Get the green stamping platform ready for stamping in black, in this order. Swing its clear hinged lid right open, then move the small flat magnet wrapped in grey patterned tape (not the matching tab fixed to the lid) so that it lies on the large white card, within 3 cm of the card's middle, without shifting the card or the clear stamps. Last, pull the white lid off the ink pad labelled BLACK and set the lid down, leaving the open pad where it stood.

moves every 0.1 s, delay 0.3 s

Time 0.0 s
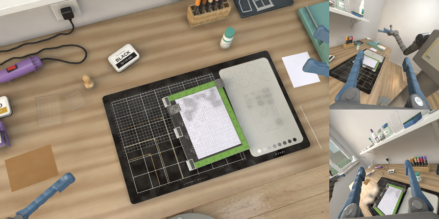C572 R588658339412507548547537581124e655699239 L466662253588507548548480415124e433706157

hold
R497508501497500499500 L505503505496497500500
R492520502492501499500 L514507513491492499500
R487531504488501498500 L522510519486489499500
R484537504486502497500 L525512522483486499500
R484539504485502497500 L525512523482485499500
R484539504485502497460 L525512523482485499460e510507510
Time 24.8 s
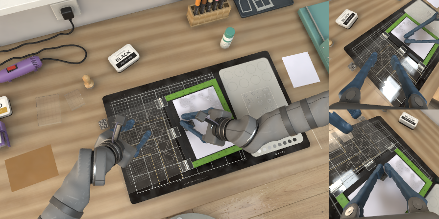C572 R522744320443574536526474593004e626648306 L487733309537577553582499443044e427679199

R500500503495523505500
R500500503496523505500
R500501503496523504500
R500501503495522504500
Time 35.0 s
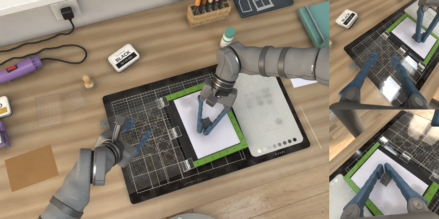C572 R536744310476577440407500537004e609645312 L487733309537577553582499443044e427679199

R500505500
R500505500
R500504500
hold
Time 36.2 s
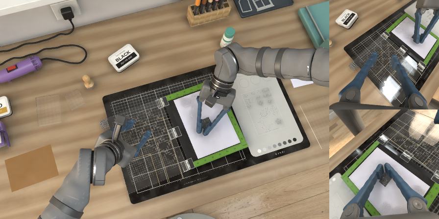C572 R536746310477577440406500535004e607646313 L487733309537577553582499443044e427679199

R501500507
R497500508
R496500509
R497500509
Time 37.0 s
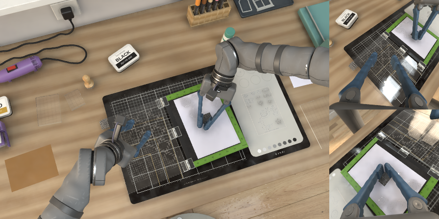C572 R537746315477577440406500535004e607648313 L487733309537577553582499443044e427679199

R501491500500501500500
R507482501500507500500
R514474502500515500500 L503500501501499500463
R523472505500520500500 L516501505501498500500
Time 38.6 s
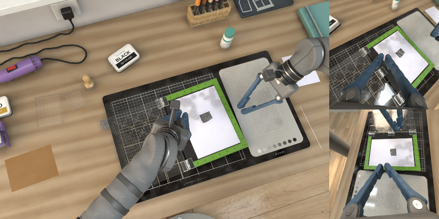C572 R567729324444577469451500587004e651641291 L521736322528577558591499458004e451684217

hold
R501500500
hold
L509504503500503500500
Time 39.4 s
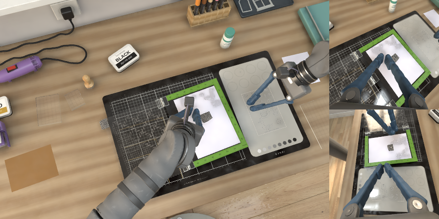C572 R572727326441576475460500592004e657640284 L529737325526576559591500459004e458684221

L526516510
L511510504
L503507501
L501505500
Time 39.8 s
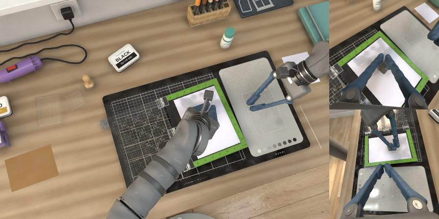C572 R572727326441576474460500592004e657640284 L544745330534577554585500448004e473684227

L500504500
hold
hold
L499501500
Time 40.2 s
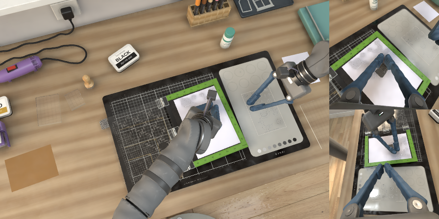C572 R572727326441576474460500592004e657640284 L546746331534577555585500447004e477684227

L499500499
L497500499
L494500499
L492500500
L491500500
L491500499
L491500499
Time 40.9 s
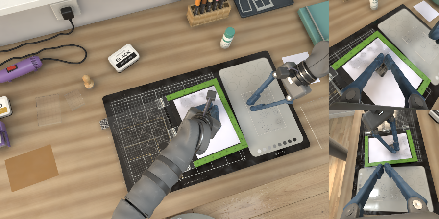C572 R572727326441576474460500592004e657640284 L545746331534577555585500447004e476685227

L491500499
L491500500
hold
hold
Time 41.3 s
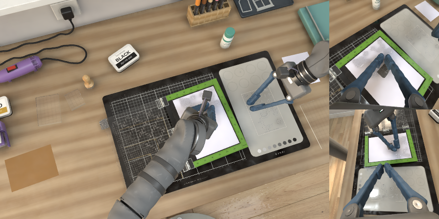C572 R572727326441576474460500592004e657640284 L542746331534577555585500447004e474685226

L500496500
L498491500
L488479496
L475468492
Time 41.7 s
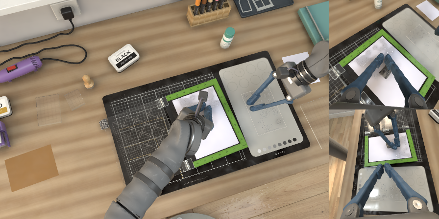C572 R572727326441576474460500592004e657640284 L540746331534576555585500447004e472685226

L462465488
L455469486
L450474485
L450478486
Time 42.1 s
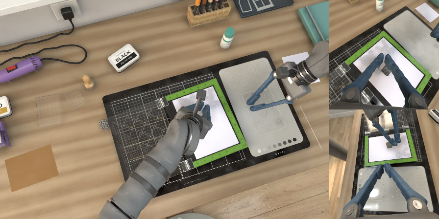C572 R572727326441576474460500592004e657640284 L536741329534577555585500447004e467683226

L464484490
L481491495
L494497498
hold
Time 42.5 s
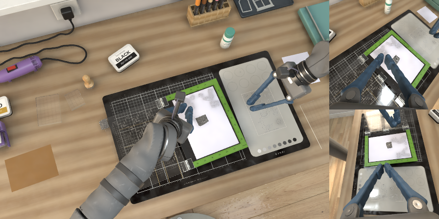C572 R572727326441576474460500592004e657640284 L521731324534576555585500448004e450678220

hold
hold
R490505496500493499500
R480510492500485499500
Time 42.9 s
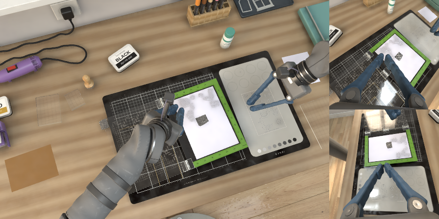C572 R572727326441576474460500592004e657640284 L516729323534577555585500447004e446677218

R472514488500479500500
R470516487500477500500e462500536
R470516487500476500500
R469515487500476500500
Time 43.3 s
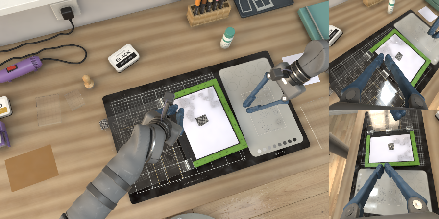C572 R568729324444577469451500587004e654641287 L516729323534577554585500447004e446677219

R470515487500476500500
R470516487500477500500
R470516488500477500500
R471516488500477500500
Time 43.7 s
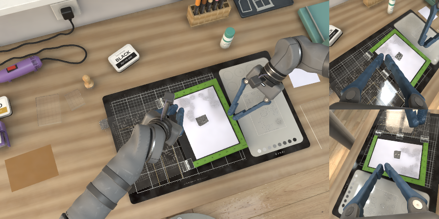C572 R558735319455576454429500571004e641641299 L516729323534577554585500447004e446677219

R474518488500477500500
R478518489500478500500
R485516493501484500500
R492511497
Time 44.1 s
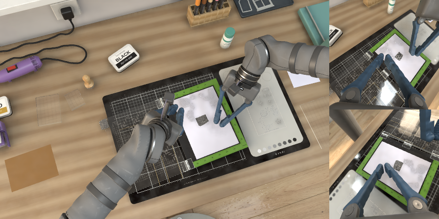C572 R548740315469576443413500549004e625643307 L516729323534577554585500447004e446677219

R498508499
R500506500
R500504500500500500500
hold
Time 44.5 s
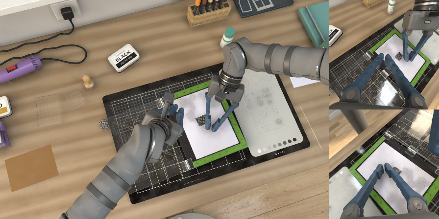C572 R543745313479577439406500533004e612647312 L516729323534577554585500447004e446677219

R500501500
hold
hold
R500500500
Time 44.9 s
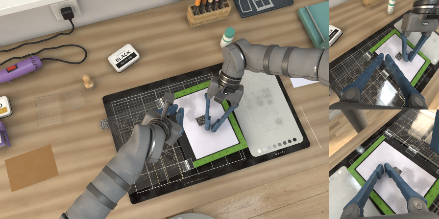C572 R543746313479577439405500533003e611648312 L516729323534577554585500447004e446677219

R499500501
R498499503
R496499505
R495499507
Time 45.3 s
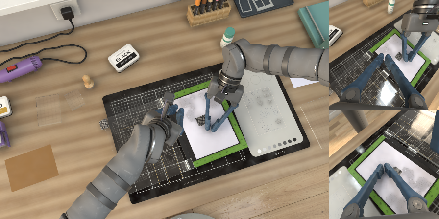C572 R543746313479577439406500533002e611648312 L516729323534577554585500447004e446677219

R495500508
R495500508
R494501508
hold
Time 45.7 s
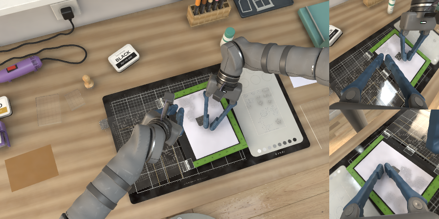C572 R542746314479577439406500533004e610648312 L516729323534577554585500447004e446677219

R498500503
R500496501
R501491501500501500500
R507485503500508500500e518488497
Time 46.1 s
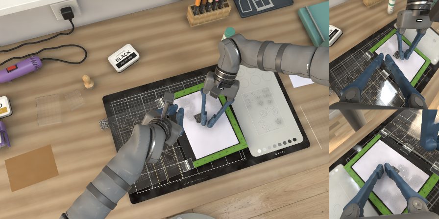C572 R540746316479577439405500533004e607648312 L516729323534577554585500447004e446677219

R513481507500515500500
R515482508500521500500
R514487508500523500500
R511492507500524500500
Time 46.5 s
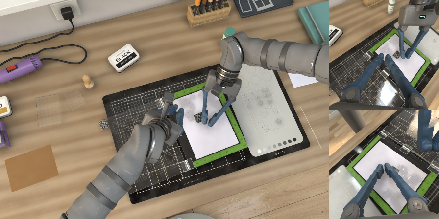C572 R541743317476577440407500537004e609647312 L516729323534577554585500447004e446677218

R510497506500524500500
R509499505500524500500
R509500505500524501500
R509500505500524501500
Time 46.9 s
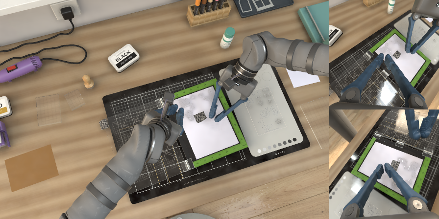C572 R546739320462577449420500560004e623643308 L516729323534577554585500447004e446677218

R509500505500524501500
R509499505500523500500
R509499505500522500500
R507499504500516500500
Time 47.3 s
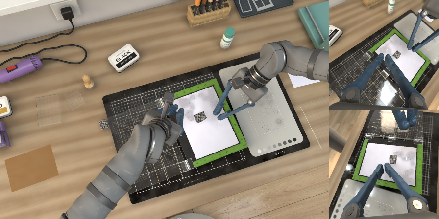C572 R549739322449577462440500580004e635643303 L516729323534577554585500447004e446677218

hold
R501500501
hold
hold
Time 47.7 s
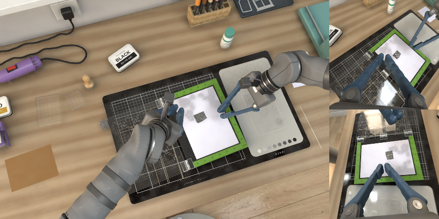C572 R551738323441577474460500592004e644643297 L516729323534577554585500447004e446677219

R502512502500502500500
R504522504500504500500
R505524504
R504517503
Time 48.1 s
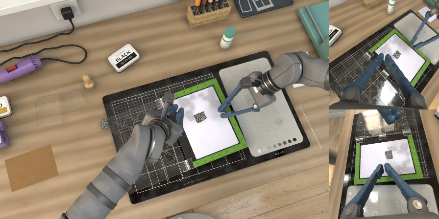C572 R552739323441577475461500592004e645643296 L516729323534577554585500447004e446677218

R504509502
R506504503
R508501503
R508500503
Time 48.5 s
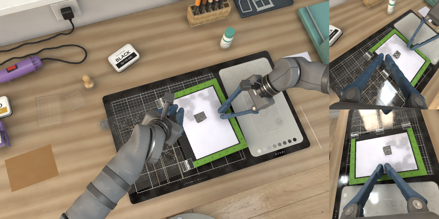C572 R553745325440577477464500593004e643645297 L516729323534577554585500447004e446677219

R507500502
hold
R503497500
R503492500 L502501500
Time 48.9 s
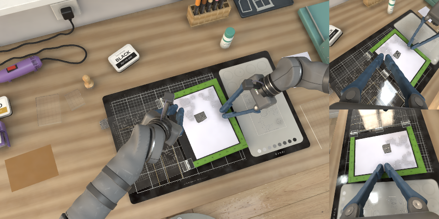C572 R555746325440577477464500593003e644645296 L516729323534577554585500447004e446677218

R509481502 L511505502
R518472505 L522509503500499500500
R527468507 L530512504500498500500
R533469508 L533513504500497500500
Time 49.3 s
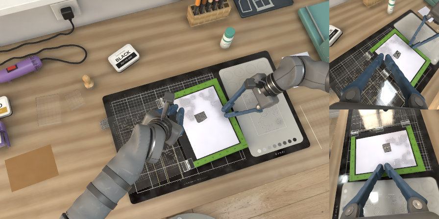C572 R556744326440577477464500593004e645645296 L516729323534577554585500447004e446677219

R535471508 L533514505
R535474508 L534514504500498500500
R526482506 L534514504500498500500
L532513504500497500500
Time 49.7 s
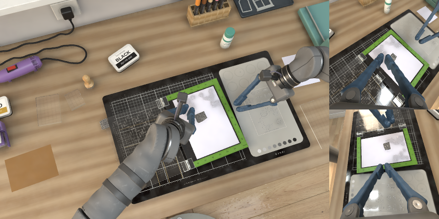C572 R565734328440577478464499593004e651642290 L526733325533577555586500449004e453679221

R504497501 L522509503
L512505502
hold
hold
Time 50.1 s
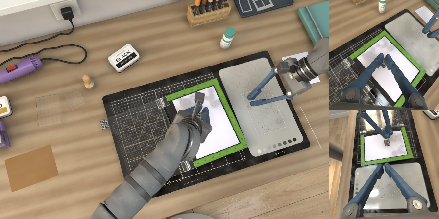C572 R573728330440577477464500593004e656641285 L537738326532577555587499451004e463682225

L500500500
hold
L507507501
L519518503e520503504
L524523504e525502506
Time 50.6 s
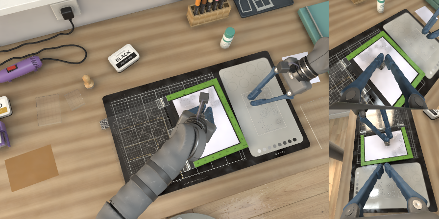C572 R573728330440577477464500593004e656641285 L539738327531577556588499452004e466682225

L518519503e519501504
L508512501
L502508500
L501506500
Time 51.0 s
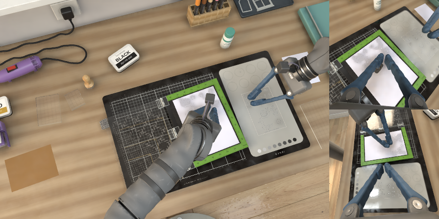C572 R573728330440577477464500593004e656641285 L544744328531577556587499452004e471683226

hold
hold
hold
L499501500
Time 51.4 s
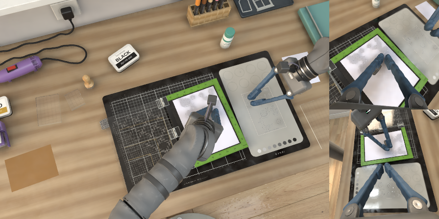C572 R573728330440577477464500593004e656641285 L545746328531577556588499452004e473684227

L498500499
L496500498
L493500497
L492500497
L492500497
L494500498
L496499499
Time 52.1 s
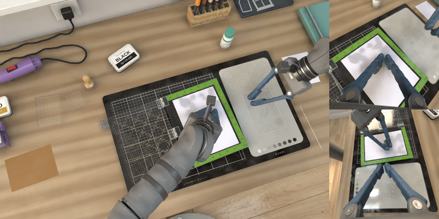C572 R573728330440577477464500593004e656641285 L544746327531577556588500452003e472684226

L499496499
L499491499
L489480496
L476471492
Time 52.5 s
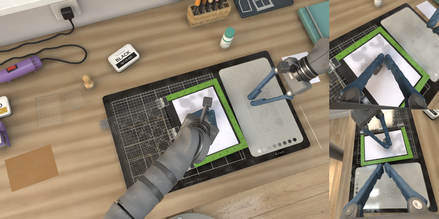C572 R573728330440577477464500593004e656641285 L542746326531577556588499452003e470684225

L462469489
L454474487
L449481486
L446485486
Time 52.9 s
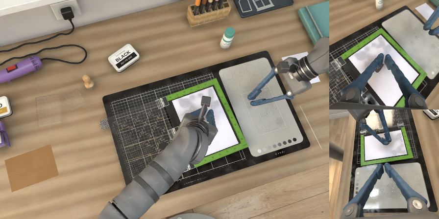C572 R573728330440577477464500593004e656641285 L539741325531577556588500452004e465682225

L446487486
L448488487
L464492490
L481496495
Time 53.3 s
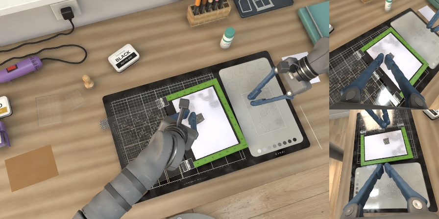C572 R573728330440577477464500593004e656641285 L523733320531577556588500452004e449678220

L494499498
hold
L499500500
hold
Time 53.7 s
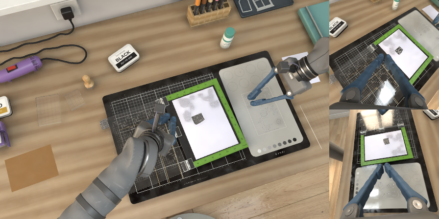C572 R573728330440577477464500593004e656641285 L510730316531577556588500452004e438676213

R491504499
R474510496
R459517493
R450520491e474502525
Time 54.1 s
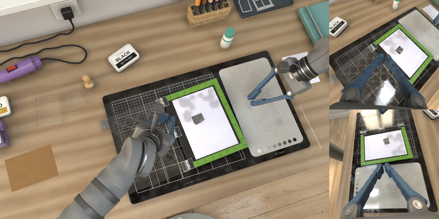C572 R573728330440577477464500593004e656641285 L509730316531577556588499452004e438676213

R448521491
R448520491
R450523490
R453528489
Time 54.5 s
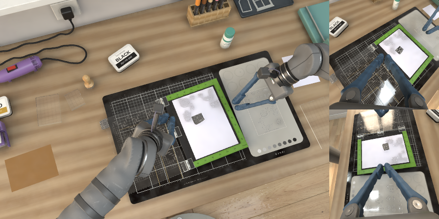C572 R560734328440577477464500593004e651642291 L509730316531577556588500452004e438676213

R463528491
R477522494
R490513497
R497507499
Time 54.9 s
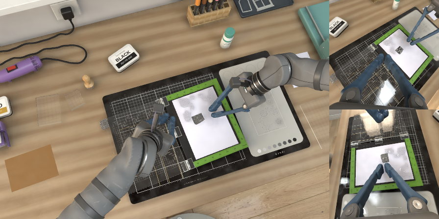C572 R543742324440577477464500593004e640644299 L509730316531577556588500452004e438676213

R501503501
R503502502
R505502503
R507502504
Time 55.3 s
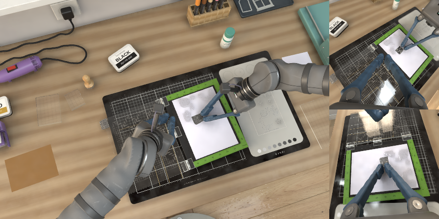C572 R539746323440577477464500593003e635646302 L509730316531577556588500452004e438676213

R507502503
hold
R502500501
R501498500
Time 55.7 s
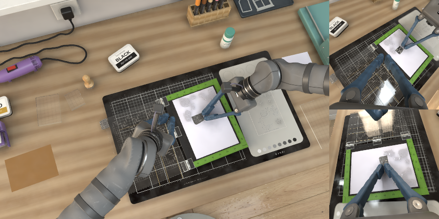C572 R540746324440576477464500593001e635646302 L509730316531577556588499452004e438676213

R500487505500503500500
R499470515500510500500
R497459525500516500500e514482492
R493457531500519500500
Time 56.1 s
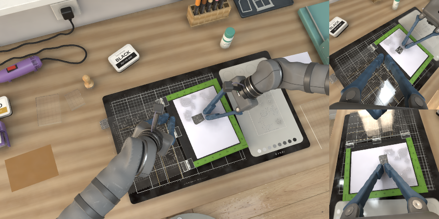C572 R541746324440577477464500593003e636646302 L509730316531577556588499452004e438676213

R492465527500517500500
R494479517
hold
hold
